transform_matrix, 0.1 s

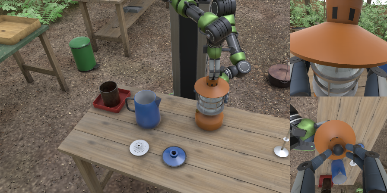R 501 240 309, 13 3 -99, 96 25 14, 35, tips 0 -26 145, 12 25 147, -12 25 147. L 498 241 184, 97 -21 -9, -21 -98 0, 126, tips 0 75 145, 12 -74 146, -12 -74 147. Base. Camera 1415 343 1002, -67 -33 -66, -35 93 -11
right matrix: -0.249 0.959 0.134 0.501 0.969 0.247 0.030 0.240 -0.004 0.137 -0.990 0.309; gripper: 0.035; thumb: 0.000 -0.026 0.145; index: 0.012 0.025 0.147; middle: -0.012 0.025 0.147
left matrix: 0.086 -0.211 0.974 0.498 -0.017 -0.977 -0.211 0.241 0.996 0.002 -0.088 0.184; gripper: 0.126; thumb: 0.000 0.075 0.145; index: 0.012 -0.074 0.146; middle: -0.012 -0.074 0.147
base: 0.000 0.000 0.000

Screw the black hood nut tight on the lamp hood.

right matrix: -0.778 0.622 0.081 0.500 0.628 0.772 0.096 0.240 -0.003 0.126 -0.992 0.310; thumb: 0.000 -0.027 0.145; index: 0.012 0.026 0.147; middle: -0.012 0.025 0.146
left matrix: 0.086 -0.212 0.974 0.498 -0.017 -0.977 -0.211 0.241 0.996 0.002 -0.088 0.184; middle: -0.012 -0.074 0.146
